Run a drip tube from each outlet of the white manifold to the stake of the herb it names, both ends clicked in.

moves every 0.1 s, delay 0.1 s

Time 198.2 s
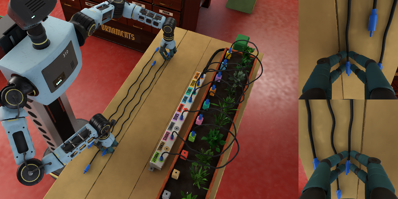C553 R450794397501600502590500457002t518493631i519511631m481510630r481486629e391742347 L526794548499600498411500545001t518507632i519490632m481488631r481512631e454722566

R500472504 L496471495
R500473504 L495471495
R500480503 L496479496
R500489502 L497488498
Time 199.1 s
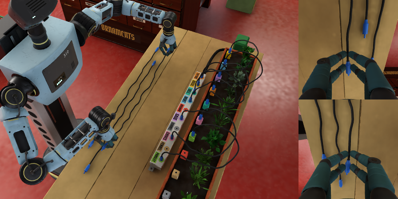C553 R451784399501600502590500457002t518493631i519511631m481510630r481487630e395740347 L525784547499600498411500545001t518507632i519490632m481488631r481512631e452721568

hold
R499501499
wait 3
R501496498500501499500 L500496497499499500500
R504491495502503497500 L503491493498497501500
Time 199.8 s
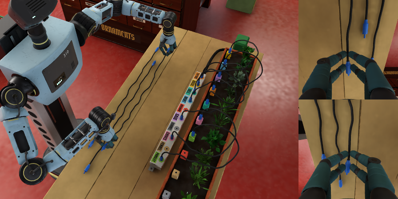C553 R451784399501600502590500457002t518493631i519511631m481510630r481487630e395740347 L525784547499600498411500545001t518507632i519490632m481488631r481512631e452721568

R511481488504507495500 L509481486495494501500
R517472482506511493500 L515472480492491502500e520477494
R522466478508513491500 L519465476489489502500e520487491
R524463477508514491500 L521462475488488502500e520502487
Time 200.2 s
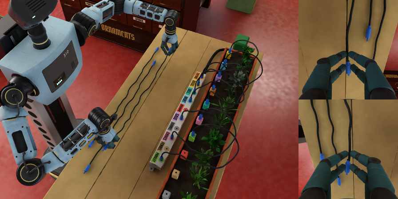C553 R455779396506600506587498451002t518493631i519511631m481510630r481487630e393738345 L528779542498600493408501540001t518507632i519490632m481488631r481512631e455716567

R526460475509515490500 L522459472486488502500e521517482
R527457474509517489500 L524456469486487502500e525522476
R528456473510517488500 L525454466485486502500e529519472
R529456473510518488500 L525455464485486502500e529512471
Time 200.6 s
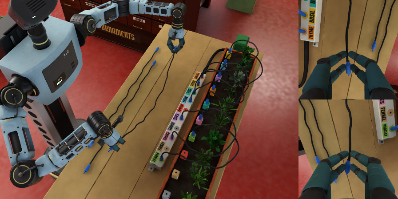C553 R464765388518597514576495436002t518493631i519511631m481510630r481487630e391733342 L536766533497597478403503526001t518507632i519490632m481488631r481512631e463719561

R528459474510518488500 L523458464485486502500
R527463477511518488500e499491496 L520462464485485503500
R526467480511517488500 L518466464485485503500
R526469482510517488500 L516468464485485503500
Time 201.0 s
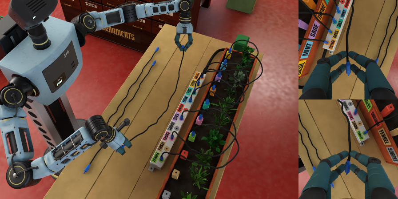C553 R475751379535592520560495420002t518493631i519511631m481510630r481487630e391730340 L545751521500592461400503508001t518507632i519490632m481488631r481512631e472722552

R526471482510518488500 L516470464485485502500
R526471483510518488500 L515471464485485502500
R526472484510518488500 L515472464484485502500
R526472485510518488500 L514472463484485502500
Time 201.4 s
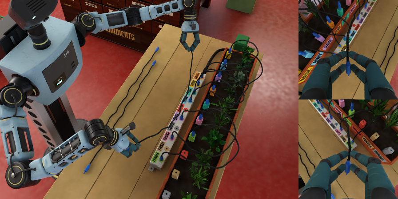C553 R485740373551583522542499409002t518493631i519511631m481510630r481487630e392729340 L551741508505584446401499490001t518507632i519490632m481488631r481512631e477723545

R526473486510518487500 L513473462485486503500
R526474487510518487500 L512474461485486502500
R527476491509516488500 L510477459486487502500
R530479495507514489500 L508481455488488502500
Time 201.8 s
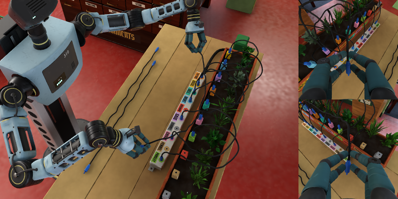C553 R495731368566572519522506403002t518493631i519511631m481510630r481487630e394729341 L557731495513573433404493473001t518507632i519490632m481488631r481512631e480723540

R534484502505511490500 L505486449491491501500
R538489509502508491500 L501493442494495501500
R541492515500505493500 L498498437
R543495518498504493500 L497501435498499500500
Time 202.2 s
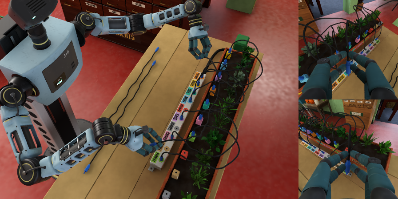C553 R507725368576563514509512401002t518493631i519511631m481510630r481487630e401730344 L560726478520566427408487464001t518507632i519490632m481488631r481512631e483726533

R540498519497503492500 L494505440498499498500
R534504518496504491500 L491511448496498496500
R524511516494505488500e508511512 L485522463493496493500
R513520513493507485500 L479533478490494490500
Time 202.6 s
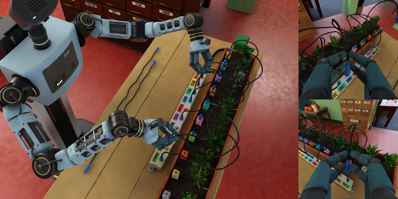C553 R522724374582557509505509401002t518493631i519511631m481510630r481487630e412730351 L559728457522564426408487463001t518507632i519490632m481488631r481512631e485729524

R504527511492507482500 L474542492487492487500e459553525
R499531510492508481500 L470546500485492486500
R497533509492508480500 L469549504484492485500
R497534509492508480500 L469550505484491485500
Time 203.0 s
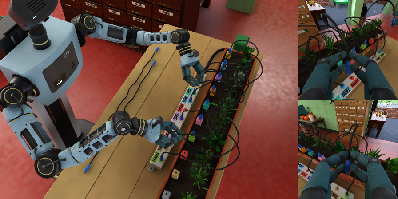C553 R526731377591540497497500400002t518493631i519511631m481510630r481487630e409738354 L552741451536549421410494456001t518507632i519490632m481488631r481512631e472746531

R499532507492508481500 L473549504484491485500
R503529505492508481500e488536531 L478547501485491485500
R509524502493508483500 L486544498485491485500
R516520498493507484500 L495540493485490485500
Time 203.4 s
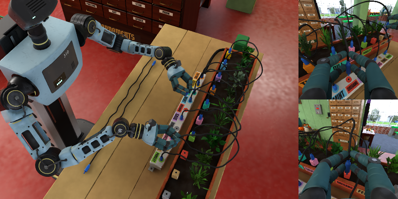C553 R526742379597518486487493401002t518493631i519511631m481510630r481487630e403752362 L543757452551526418415501447001t518507632i519490632m481488631r481512631e451760536

R520517496494506487500 L502536491486490487500
R520515496495504490500 L506532491489492489500
R515512497497503493500e510510534 L505525493492494492500
R508509498498502496500e506508528 L502516495496496494500
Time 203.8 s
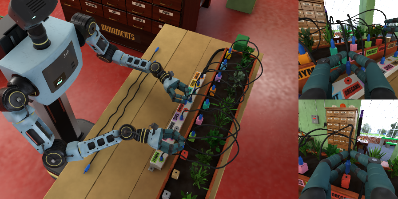C553 R532748379598501478479490403002t518493631i519511631m481510630r481487630e404759374 L543770450562504422422505438001t518507632i519490632m481488631r481512631e439769526

R503506499 L499508497498498497500
R500503499
hold
hold
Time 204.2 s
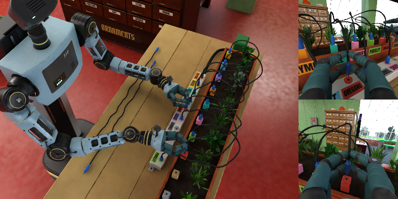C553 R535751378597497477477489403002t518493631i519511631m481510630r481487630e406761381 L544774449565497424424506435001t518507632i519490632m481488631r481512631e436771518

hold
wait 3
R498497500
hold
hold
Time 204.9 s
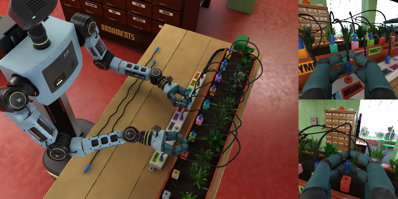C553 R535751378597497477477489403002t518493631i519511631m481510630r481487630e406761381 L544774449565497424424506435001t518507632i519490632m481488631r481512631e437771518

hold
R499500499500500499500 L499500500
R500504499501500499500t501521489i500471483m500476487r500523488 L499503501t501479488i500530482m500528484r500472484
R500510499502500499500t501522487i500468481m500473484r500526486e500504513 L499506501t501477486i500533479m500531481r500470482
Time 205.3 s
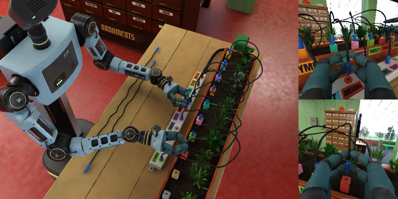C553 R535750378597497477476489403002t518493631i519511631m481510630r481487630e406761381 L544774449565497424424506435001t518507632i519490632m481488631r481512631e437771518

R499512499t501523487i500468480m500473484e499505517 L499508501r500469481
R499512500e499506517 L500509501t501476486
R499510500e500504516 L500509500
R499509500e500504515 L500508499m500531481
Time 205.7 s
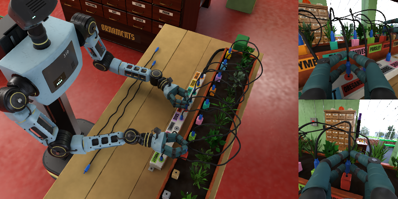C553 R535755378597497477476491403002t518493631i519511631m481510629r481487629e405762386 L544777449565497424424506435001t518507632i519490632m481489631r481512631e436771516

R499507500e501502515 L499507499
R499508499e501502514 L499508499
R500508499e501501510 L500507499
Re501501506
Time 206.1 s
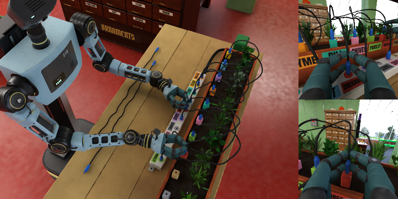C553 R535756378597496477477490403002t518493631i519511631m481510630r481487629e405763391 L544779449565497424424506435001t518507632i519490632m481489631r481511631e436771514

hold
hold
hold
R501506499t501525484i500464476m500469480r500530482 L501507499t501474483i500537474m500535477r500466477
R502509499t501527482i500462473m500467477r500532479e501501511 L501510499t501472482i500539471m500537474r500464475
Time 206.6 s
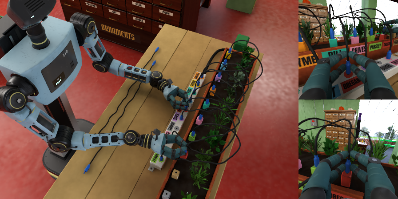C553 R535757378597496477476490403002t518493631i519511631m481510630r481487629e405763392 L544779449565497424424506435001t518507632i519490632m481488631r481511631e436771514

R502512498t501528482i500461472m500466476r500533478e502501516 L501512499t501471481i500540470m500538473r500463474
R502514498e502501518 L502514499
R503515498e502501516 L503515498
R503516498 L503513498
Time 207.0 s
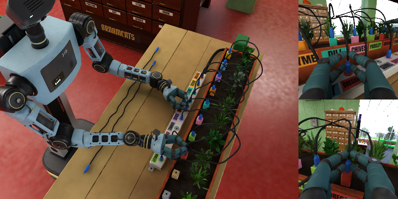C553 R535757378597495477477490403001t518493631i519511631m481510629r481488629e406763396 L544781449565496424424506435001t518507632i519490632m481489631r481511631e437771512

R503516498 L502513498
hold
Rr500532479
hold
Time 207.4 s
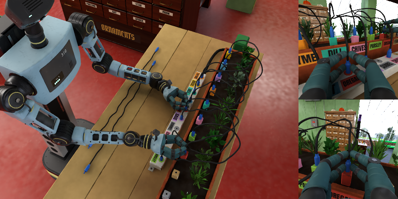C553 R535758378597494477477490403001t518493631i519511631m481510630r481488629e407763399 L544781449565495424424507435001t518507632i519490632m481488631r481511631e437771511

hold
R503507497t501526484i500463475m500468479r500530481 L502506498t501473482i500538472m500536475r500465476
R502500497i500464476m500469480r500529482 L501501499t501474484i500537475m500535477r500467478
R501498498t501525485i500465477m500470481r500528483 L501498499i500536476m500534478r500468479
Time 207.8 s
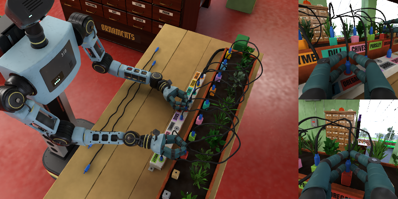C553 R535758378597495477476490403002t518493631i519511631m481510630r481488629e407763398 L544781449565496424424506435001t518507632i519490632m481488631r481511631e437771512

R500497499t501524486i500466478m500471482r500527484 L500497500t501475485i500535477m500533479
Ri500466479 L500497500r500468480
Rm500472483r500527485 Li500534478m500532480r500469481
Rt501523486i500467479r500526485 Lt501476486
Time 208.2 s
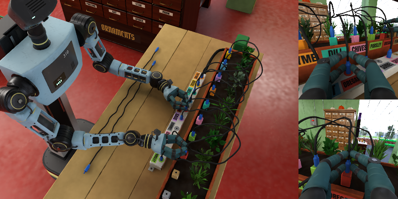C553 R535757378597497477476491403002t518493631i519511631m481510630r481488629e405764393 L544780449565498424424506435001t518507632i519490632m481489631r481511631e436772514

hold
Rt501523487i500467480
Rm500473484 Lm500531481
L500499500
Rr500526486 L500501500
L500502499i500533479
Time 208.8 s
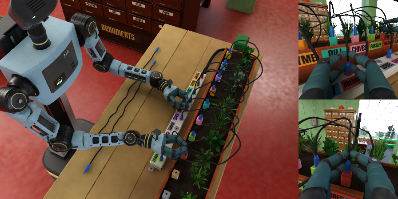C553 R535757378597497477476491403002t518493631i519511631m481510630r481487629e405764393 L544780449565498424424506435001t518507632i519490632m481489631r481511631e436771514

Ri500468480 Lr500470482
hold
hold
R500495499
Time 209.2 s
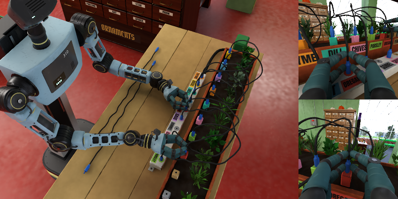C553 R535757378597497477476491403002t518493631i519511631m481510630r481487629e405764393 L544781449565497424424506435001t518507632i519490632m481489631r481511631e436771514

R500492499
R501490498
R501492496
R503496494
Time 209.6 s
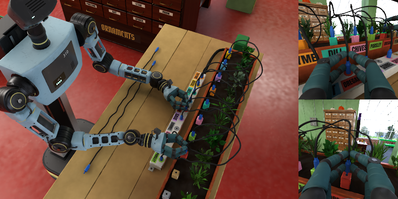C553 R535755378597497476476491403002t518493631i519511631m481510630r481487629e405764392 L544781449565497424424506435001t518507632i519490632m481489631r481511631e436771514

R504498493
R504499492
R504499493
hold
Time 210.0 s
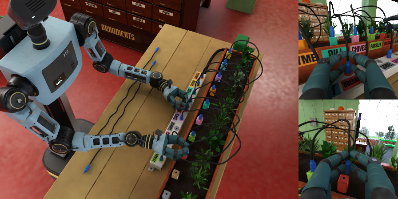C553 R537754375597497477476491403002t518493631i519511631m481510630r481487629e407762390 L544781449565497424424506435001t518507632i519490632m481489631r481511631e436771513

R500498499
R497496504
R494494507
R493493508
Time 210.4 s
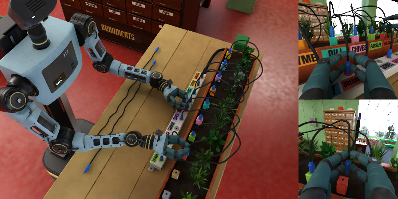C553 R537753375597497476476491403002t518493631i519511631m481510630r481487629e407762389 L544781449565497424424506435001t518507632i519490632m481489631r481511631e436771514

R494493508
R496495505
hold
hold
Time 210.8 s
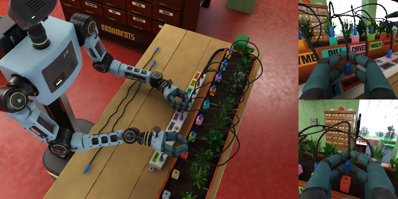C553 R535751378597497477476491403002t518493631i519511631m481510630r481487629e406763389 L544781449565497424424506435001t518507632i519490632m481489631r481511631e436771513

hold
hold
hold
R500500500
R500501500
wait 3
R500504499501500500500
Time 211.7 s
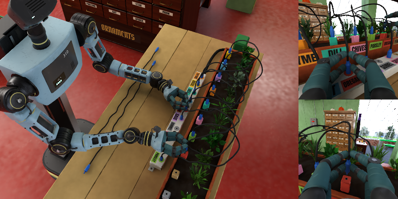C553 R535751378597497477476491403002t518493631i519511631m481510630r481487629e406763389 L544781449565497424424506435001t518507632i519490632m481489631r481511631e436771513

R499508499502500500500
R499511500502500500500
R499511500e499501504
R500510500e500501504
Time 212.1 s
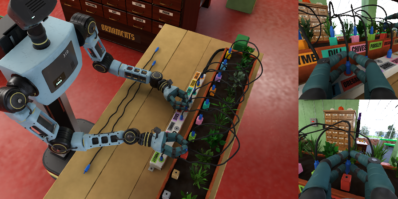C553 R535753378597497477476492403002t518493631i519511631m481510630r481487629e405763391 L544781449565497424424506435001t518507632i519490632m481489631r481511631e436771513

R500509500e501501505
R500508500e501501507
R500508500e501500507
R500508499e501500506
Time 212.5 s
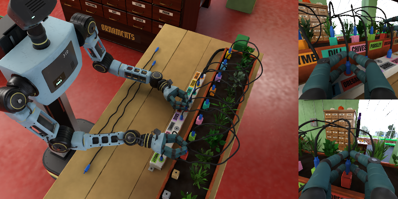C553 R535756378597497477476492403002t518493631i519511631m481510630r481487629e405764392 L544781449565497424424506435001t518507632i519490632m481488631r481511631e436771513

Re501500504
hold
hold
R501507499t501525484i500464476m500469480r500529482
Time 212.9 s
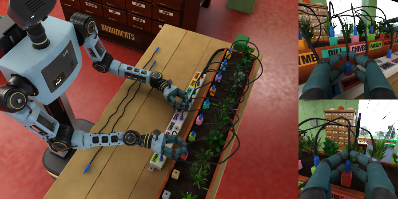C553 R535757378597497477477492403001t518493631i519511631m481510630r481488629e405764393 L544781449565497424424506435001t518507632i519490632m481488631r481511631e436771513

R501510498t501527482i500462473m500467477r500532479
R502513498t501528482i500461472m500466476
R502515498r500532479
R502516498
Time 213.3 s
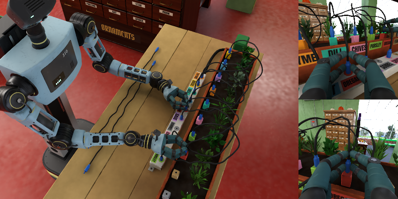C553 R535758378597496477477492403001t518493631i519511631m481510630r481488629e406763395 L544781449565497424424506435001t518507632i519490632m481488631r481511631e436771513

R501516498
R501515498
Rr500532479
hold
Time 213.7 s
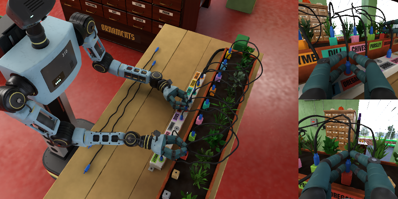C553 R535759378597495477477492403001t518493631i519511631m481510630r481488629e406763397 L544780449565497424424506435001t518507632i519490632m481488631r481511631e437771513

hold
R501506497t501527483i500462474m500467478r500531480
R500501498t501526484i500464475m500468479r500530482
R499499498t501525485i500465477m500469481r500528483
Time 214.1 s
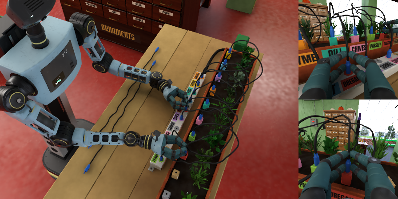C553 R535759378597496477476492403001t518493631i519511631m481510630r481488629e406764397 L544781449565497424424506435001t518507632i519490632m481488631r481511631e437771513

R499498499i500466478m500470482r500528484
R499498499t501524485m500471482r500527484
Rt501524486i500467479r500527485
Rm500472483r500526485
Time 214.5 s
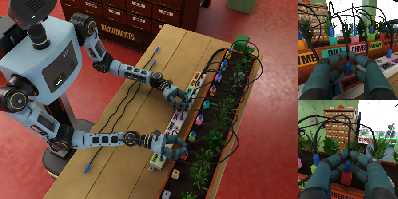C553 R535758378597497477477492403001t518493631i519511631m481510630r481488629e405764394 L544781449565497424424506435001t518507632i519490632m481489631r481511631e436771513

Rt501523486
Ri500468480
Rt501523487
Rt501520489i500471483m500475486r500523488 Lt501479488i500530482m500528484r500473484
Rt501508495i500485492m500488494r500512495 Lt501492494i500516491m500515492r500486492
Rt500493499i500502498m500504500r500498500 Lt501507498i500497498m500498499r500502499
Rt500488500i500509500m500509502r500493502 Lt501512499i500490499m500492500r500508500
Rt500487501i500511501m500510502r500493502 Lt500513500i500488500m500491500r500508500
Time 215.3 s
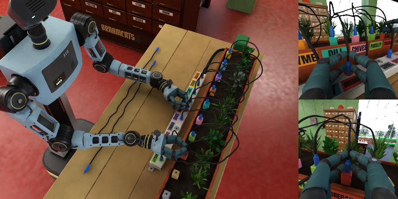C553 R535758378597497477476492403002t518492631i519510630m481511630r481486630e405764393 L544781449565497424424506435002t518509631i519490631m481488631r481513631e436771513

R499499500t500489500i500508501m500510501r500494501 L499500500t500508501m500492501r500507501
Rt501492499r500498500 Lt500502500i500497500m500497500r500503500
Rm500505500 Lr500500501
Rt500498500i500499500m500502500r500501500 Lt500499500i500501500m500501500r500499500
